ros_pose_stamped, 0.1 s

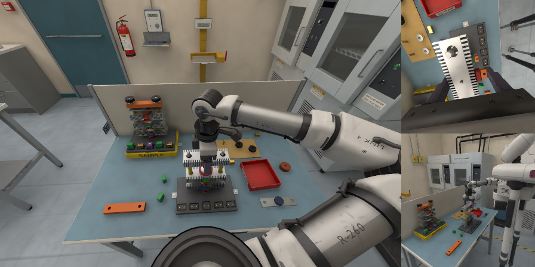R 562 17 222, 0 0 -100, -99 -15 0, 81. Base. Camera 253 8 645, 72 7 -69, 9 -100 0
pose: {position: {x: 0.5625, y: 0.0172, z: 0.2222}, orientation: {x: 0.758, y: -0.652, z: 0.001, w: 0.002}}
gripper: {position: 0.0806}
base: {forward: 0.0000, left: 0.0000, turn_left: 0.000}

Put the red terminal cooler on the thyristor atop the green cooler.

pose: {position: {x: 0.5620, y: 0.0172, z: 0.2110}, orientation: {x: 0.758, y: -0.652, z: 0.002, w: 0.001}}
gripper: {position: 0.0679}
base: {forward: 0.0000, left: -0.0001, turn_left: 0.000}
